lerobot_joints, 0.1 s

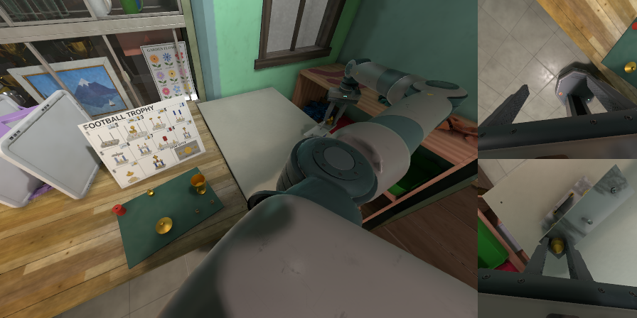R joints 93 116 -99 65 -89 83 -161, 100 -922 196, 0 0 -100, 94 35 0, 37. L joints 108 72 -83 130 -70 104 -97, 410 364 396, 0 0 -100, 37 -93 0, 128. Torso joints 852. Base. Head -55 50. Camera 96 -65 714, 37 -53 -76, -82 -57 0
{"right_j1.pos": 93.4, "right_j2.pos": 115.7, "right_j3.pos": -99.5, "right_j4.pos": 64.5, "right_j5.pos": -88.5, "right_j6.pos": 83.5, "right_j7.pos": -161.5, "right_grip.pos": 29, "left_j1.pos": 107.8, "left_j2.pos": 71.6, "left_j3.pos": -83.3, "left_j4.pos": 130.2, "left_j5.pos": -70.0, "left_j6.pos": 104.0, "left_j7.pos": -96.6, "left_grip.pos": 100, "t1.pos": 851.5, "forward.pos": 0.0, "left.pos": 0.0, "turn_left.pos": 0.0, "pan.pos": -55.1, "tilt.pos": 49.7}

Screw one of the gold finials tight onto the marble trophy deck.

{"right_j1.pos": 93.3, "right_j2.pos": 115.7, "right_j3.pos": -99.4, "right_j4.pos": 64.6, "right_j5.pos": -88.5, "right_j6.pos": 83.6, "right_j7.pos": -161.4, "right_grip.pos": 0, "left_j1.pos": 107.8, "left_j2.pos": 71.6, "left_j3.pos": -83.3, "left_j4.pos": 130.2, "left_j5.pos": -70.0, "left_j6.pos": 104.0, "left_j7.pos": -96.6, "left_grip.pos": 100, "t1.pos": 851.5, "forward.pos": 0.0, "left.pos": 0.1, "turn_left.pos": 0.0, "pan.pos": -55.0, "tilt.pos": 49.7}
